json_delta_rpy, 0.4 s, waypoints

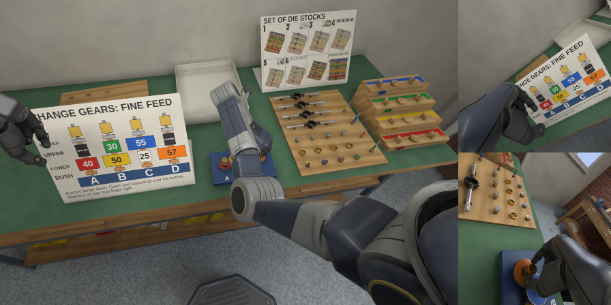R 513 -222 62, -1 0 -100, -66 -75 0, 13, tips 16 27 124, 16 67 125, 7 44 66, -10 42 59, -22 40 53. L 423 259 348, 0 0 -100, -100 0 0, 14, tips 15 -27 124, 15 -67 126, 7 -44 74, -10 -40 66, -21 -39 59. Base. Head -14 54. Camera 104 -16 682, 56 -14 -81, -25 -97 0

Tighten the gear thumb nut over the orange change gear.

{"right": {"position": {"x": -0.2, "y": -1.0, "z": -0.6}, "rotation": {"roll": 0.0, "pitch": 0.1, "yaw": 36.5}, "thumb": {"thumb_x": -0.4, "thumb_y": -0.5, "thumb_z": 0.0}, "index": {"index_x": -0.8, "index_y": 0.6, "index_z": 0.0}, "middle": {"middle_x": 0.0, "middle_y": 1.0, "middle_z": 5.9}, "ring": {"ring_x": 0.0, "ring_y": -2.0, "ring_z": 6.1}, "little": {"little_x": 0.9, "little_y": -1.5, "little_z": 6.0}}, "left": {"position": {"x": -0.1, "y": -0.2, "z": 0.0}, "rotation": {"roll": 0.1, "pitch": 0.0, "yaw": 0.0}, "thumb": {"thumb_x": -0.1, "thumb_y": -0.1, "thumb_z": 0.0}, "index": {"index_x": -0.1, "index_y": 0.6, "index_z": -0.1}, "middle": {"middle_x": -0.1, "middle_y": 0.7, "middle_z": 0.0}, "ring": {"ring_x": -0.1, "ring_y": -0.4, "ring_z": -0.2}, "little": {"little_x": -0.4, "little_y": -0.5, "little_z": -0.8}}, "base": {"forward": 0.1, "left": 0.1, "turn_left": 0.0}}
